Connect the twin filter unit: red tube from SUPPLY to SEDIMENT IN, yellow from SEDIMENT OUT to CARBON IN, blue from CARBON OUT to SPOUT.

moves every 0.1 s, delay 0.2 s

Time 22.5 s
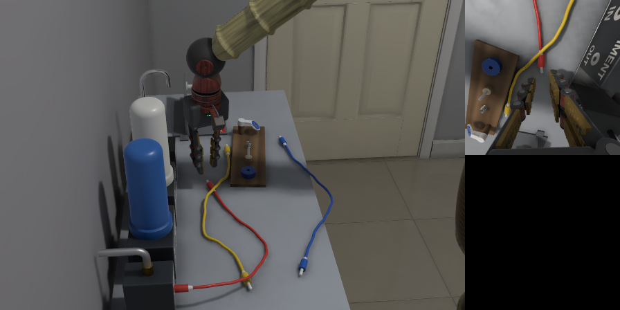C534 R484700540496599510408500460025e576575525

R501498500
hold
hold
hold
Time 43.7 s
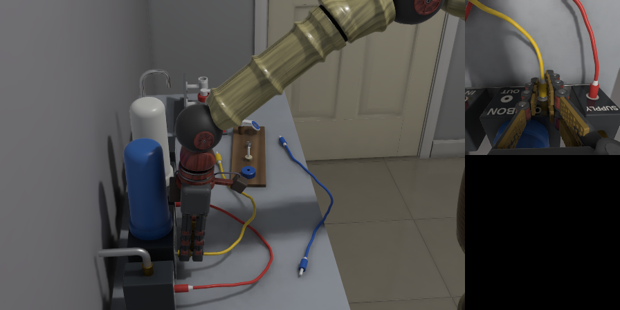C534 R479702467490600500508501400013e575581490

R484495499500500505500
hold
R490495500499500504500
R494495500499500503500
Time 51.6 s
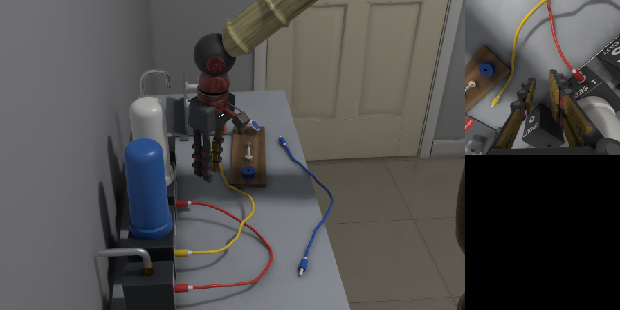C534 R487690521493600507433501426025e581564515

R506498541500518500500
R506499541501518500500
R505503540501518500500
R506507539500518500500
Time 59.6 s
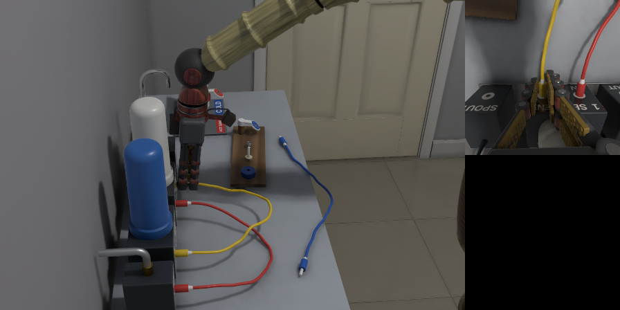C534 R474702523490599499511500401014e572582520

R492495500500500503500
R496495501500501502500
R500496501500501501500
R503497501501500500500
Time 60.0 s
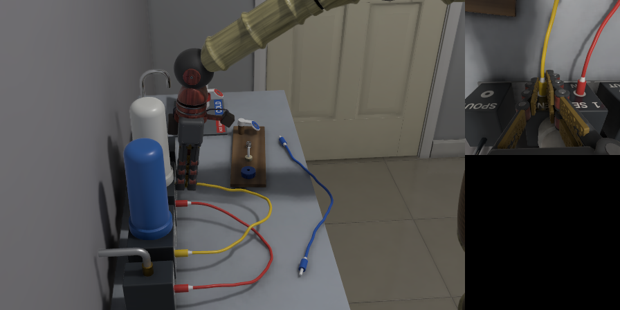C534 R473702523489599499511500401013e572583520

hold
R503497501500500500500
hold
R503497501500501500500
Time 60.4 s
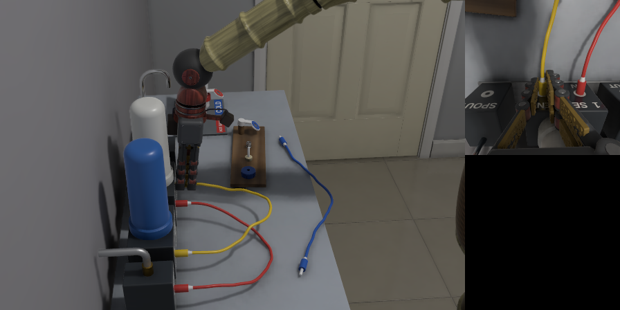C534 R473702523490599499511501401013e572581520

hold
hold
R504497501500500500517
Re494505499
hold
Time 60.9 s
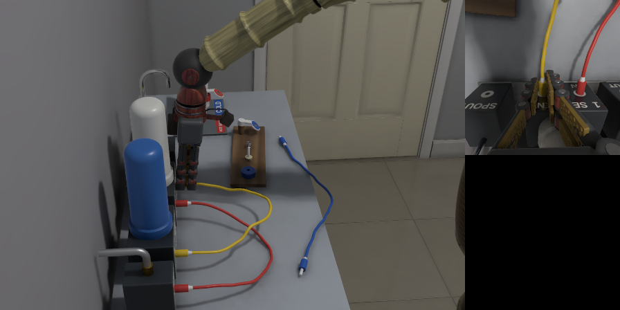C534 R473702523490599499511500401013e573581520

hold
hold
R501499499
hold
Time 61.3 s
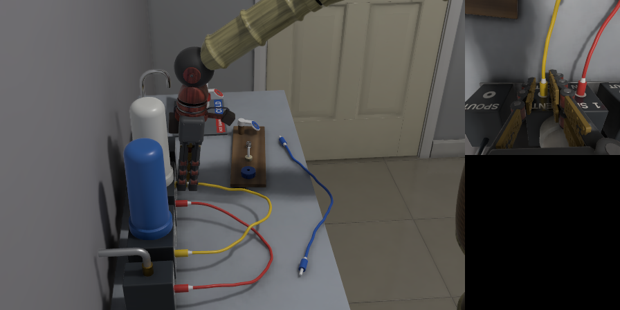C534 R474701524490599499511500401028e573580520

hold
hold
hold
hold
hold
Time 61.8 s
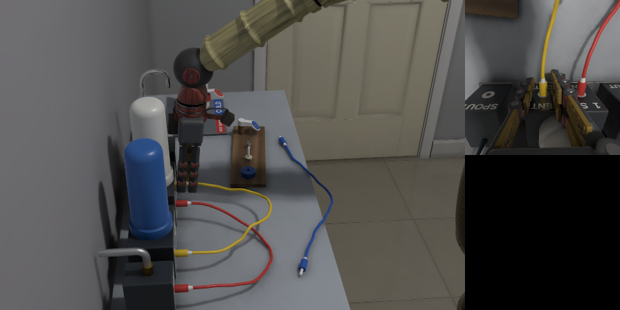C534 R474701523490599499511500401030e572580520

R502498499
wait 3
R504491500
R506481500
R509467499500498500500
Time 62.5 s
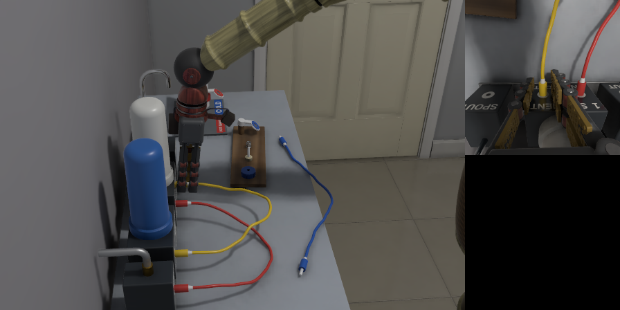C534 R474701523490599499511500401030e573580520

R515459497500495500500
R523464488500489500500
R531475478500484500500
R534488470500482499500
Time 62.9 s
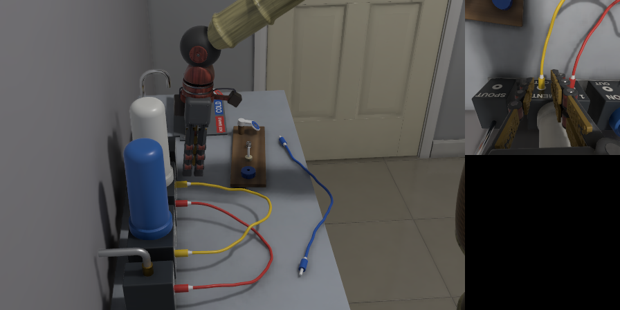C534 R478688523489599498516500401030e577570520

R535496467500481499500
R536500467500481499500
R536500467500481499500
R536499467500482499500
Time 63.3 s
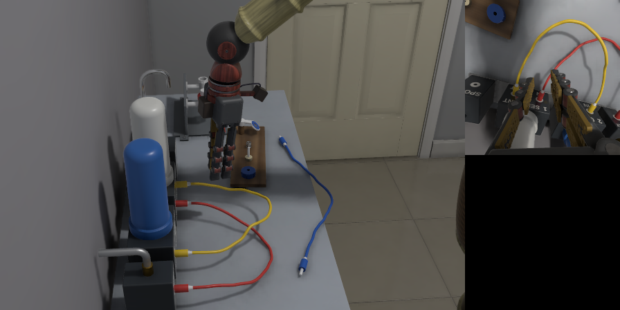C534 R495684508491599496546500411030e588554513

R536500467500482500500
R536500468500481500500
R537500467500481499500
R536499467499482499500
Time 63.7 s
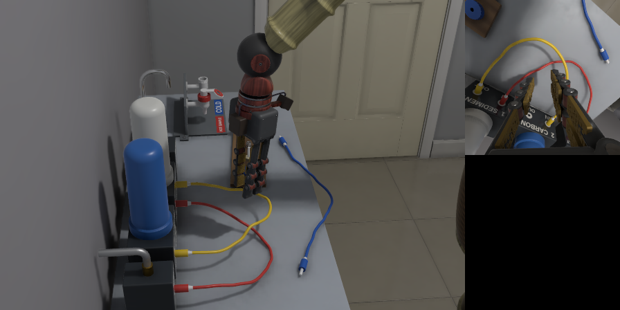C534 R509685496492599494566501425030e594549508

R536501468499482499500
R535506469500481499500
R533514470500481499500
R527522476499482500500
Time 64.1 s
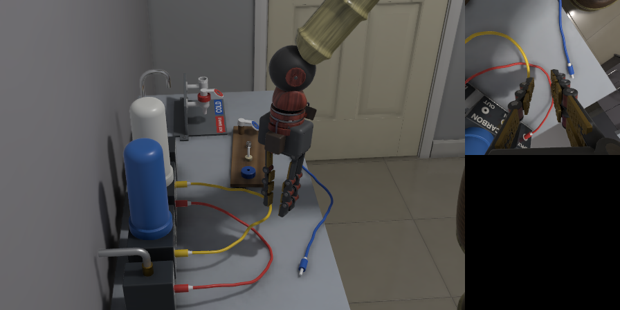C534 R524686482494600492584501446030e601543502

R521527483499484500500
R515524490500489499500
R509516494500494500500
R504506497499497500500
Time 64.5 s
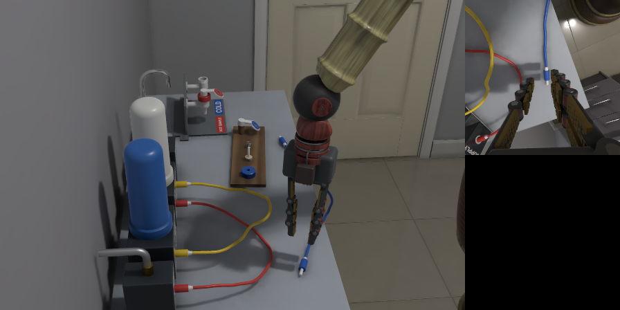C534 R535696473497600491595500470030e602545496

hold
hold
hold
hold
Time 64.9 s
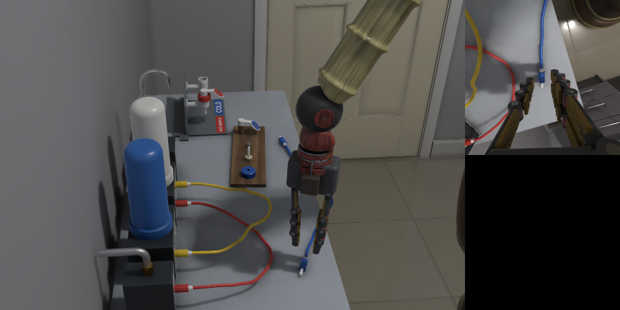C534 R536699471498600490596500473030e600548495

hold
R501499501
R500499501
hold
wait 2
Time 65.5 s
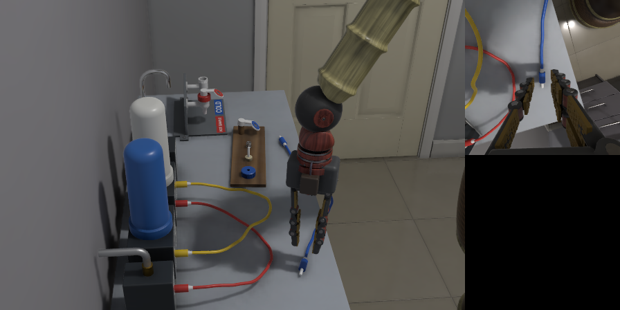C534 R536700472498600490596500473030e600548495

R501506501
R501514501500501501500
R501522501
R501524501500501501500
R502520501500501500500
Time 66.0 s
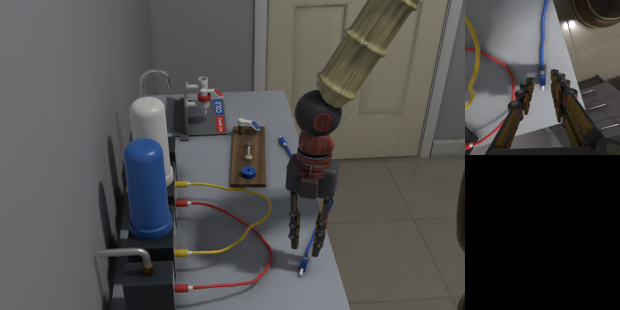C534 R536703472497600490596500473030e598550495

R501511501
R501504501
hold
R502501501500500500470
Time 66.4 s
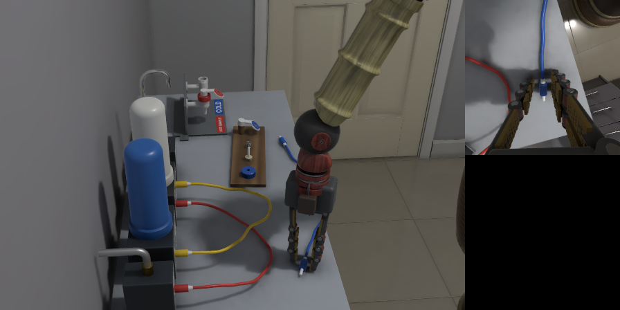C534 R536712472497600491596500471030e595556494

hold
hold
hold
R501501501
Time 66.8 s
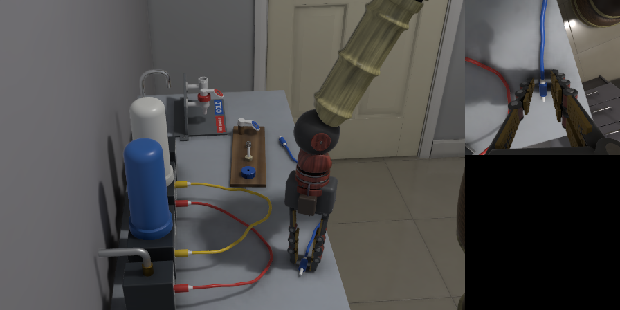C534 R536712472497600491596500471030e594556494

hold
hold
Re494499499
hold
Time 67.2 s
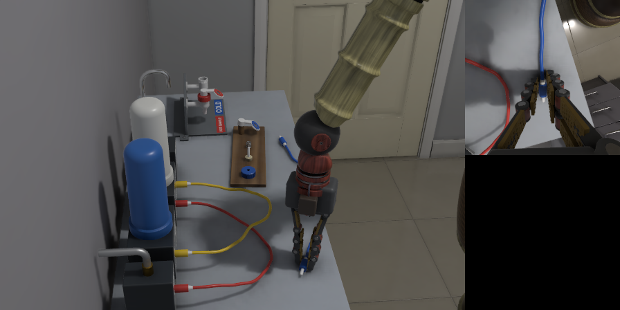C534 R536712472498600491596499471014e594556494

hold
hold
hold
R501492501500501501500
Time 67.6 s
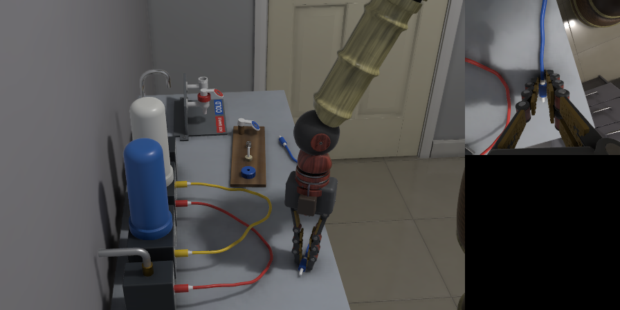C534 R536712472498600491596500471013e594556494

R500482501500502501500
R496468500500505500500
R489459499500508500500
R473462498500510500500
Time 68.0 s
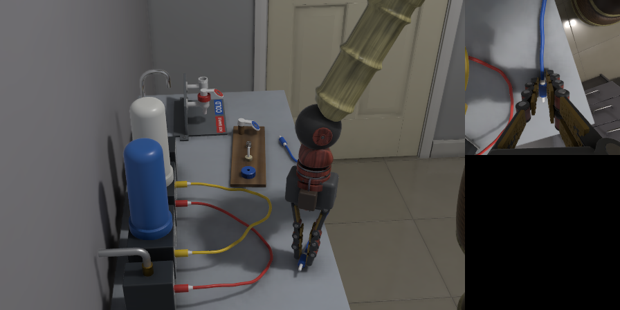C534 R536707472496599491595501469013e595553494

R458471498500512500500
R450480498500513499500
R447483498500513500500
R448483498499513501500
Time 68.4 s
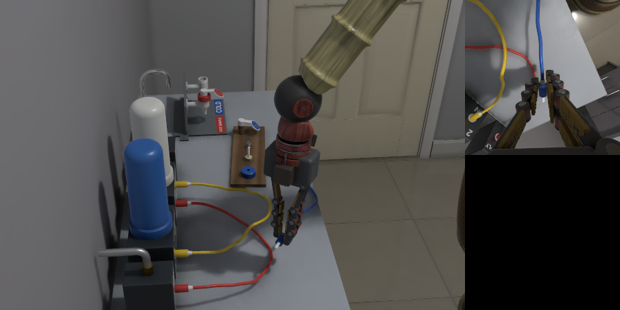C534 R522693471495600491589500454013e597548495

R451482499499514501500
R455485502500516501500
R461491505500517502500
R472498509500518502500
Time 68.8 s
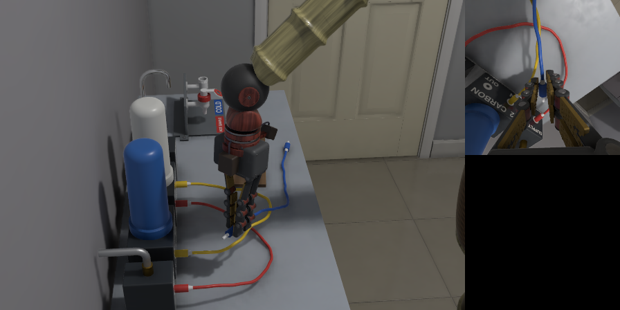C534 R499686470494600492577499436013e589556495

R484503513500519501500
R492506516500519501500
R498508517500519501500
R501511517500518500500
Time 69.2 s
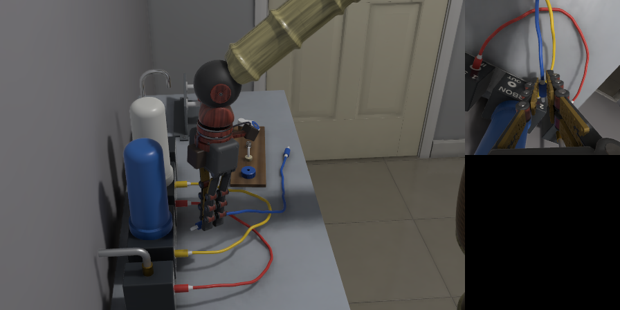C534 R488687474492599494557500418013e583563496

R501512515500517500500
R499513513501516500500
R499513510501515500500
R498514507500513501500
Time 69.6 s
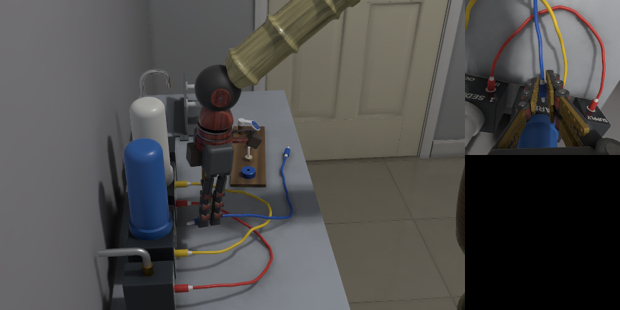C534 R487692481490599496532500405013e581565499

R497514505500512501500
R497513503500510500500
R498509500500507500500
R500505499
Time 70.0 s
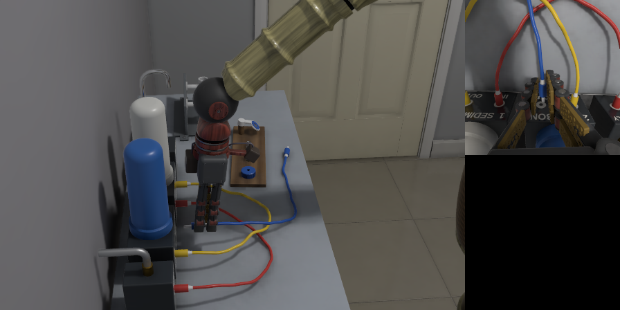C534 R485699484490599499513500401013e579570499

R501499499500501501500
hold
hold
hold
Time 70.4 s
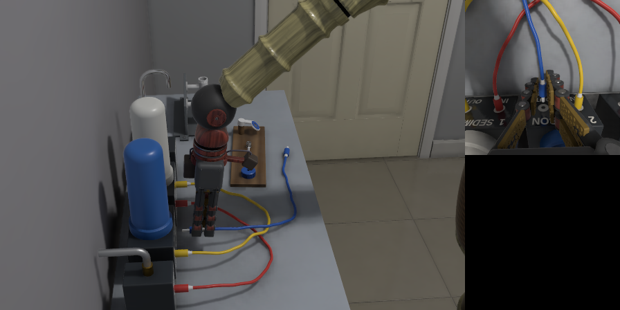C534 R484702484489599499509500400013e577572499

hold
hold
hold
hold
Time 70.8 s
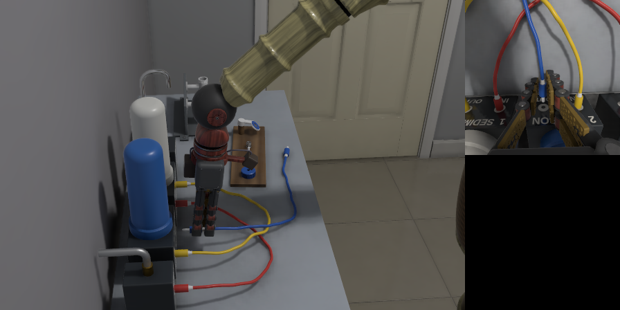C534 R484702484489599499509500400013e577572499

R498497499
R494496499
R492497499
R493498499
R494497499500500500500
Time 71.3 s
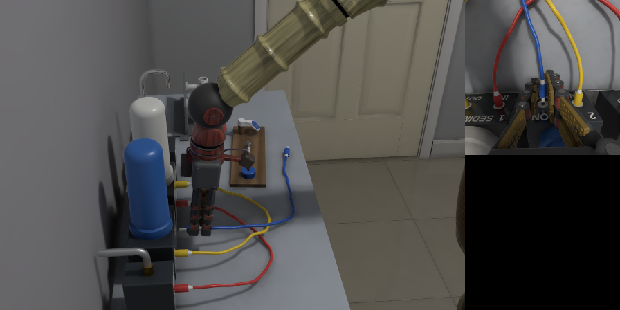C534 R482701484489599499509500400013e577573499

R494496499
R492497499500500502500
R491496499
R490496499500500503500
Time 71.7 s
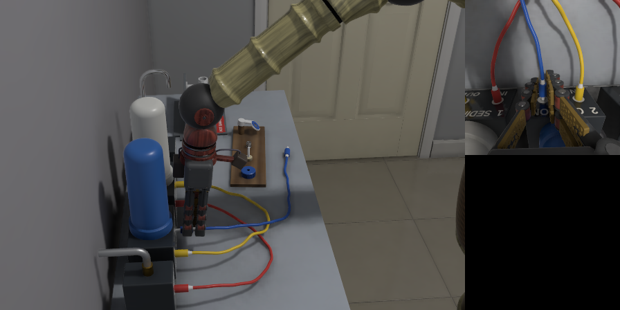C534 R479701484490599499509500400013e575577499

R488495499500500504500
R488495499500500504500
R486494498500500505500
hold
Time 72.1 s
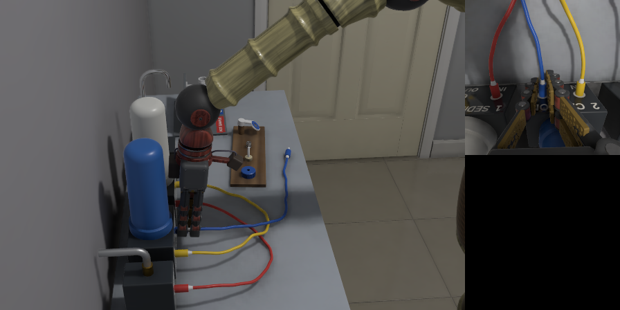C534 R477701484489599499509500400013e574579499

R487494498499500504500
R492494499499500503500
R497495499500500502500
R501496499500500500500
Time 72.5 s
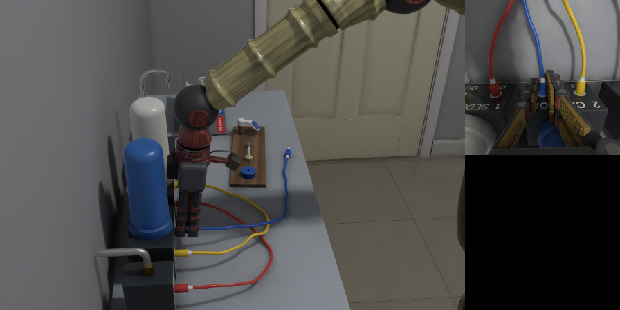C534 R476701484489599499509500400013e573581499

R504496499
R505497500500500500500
hold
hold
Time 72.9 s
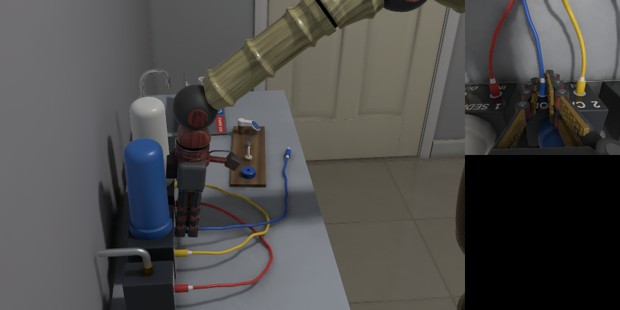C534 R476701484489599500509501400013e574579499

R504497499500500499517
hold
hold
R504497500
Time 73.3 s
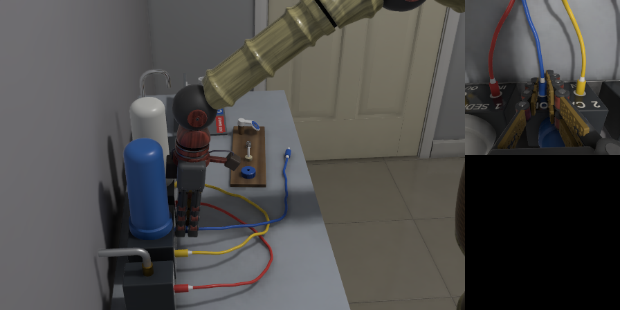C534 R476701484490599500509501400013e574579499

R502498500
R501499500
hold
hold
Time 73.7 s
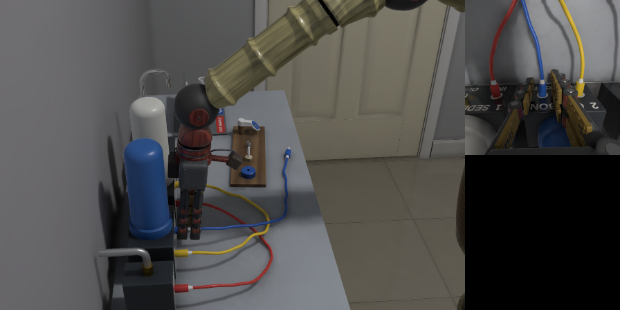C534 R477701484490600500509501400030e574579499

hold
hold
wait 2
R502498500
hold
